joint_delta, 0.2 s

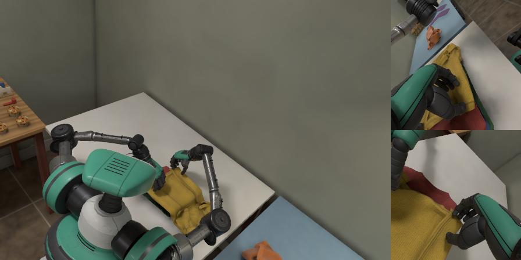R joints 95 15 -66 72 95 -77 -37, 575 63 96, 0 -1 -100, 1 100 -1, 37, tips 15 21 125, 21 73 125, 4 73 125, -12 73 122, -27 75 109. L joints 94 63 -68 130 104 -66 -27, 402 81 103, 11 -1 -99, 0 100 -1, 37, tips 15 -21 124, 21 -72 125, 4 -73 125, -12 -74 122, -27 -76 109. Torso joints 141. Base. Camera -341 -497 1197, 69 39 -61, 60 -78 18

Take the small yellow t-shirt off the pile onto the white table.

R491503498505496506498499t500500499i500500500m500500500r500500500l500500500 L487500492503485510498500t500500500i500500500m500500500r500500500l500499500
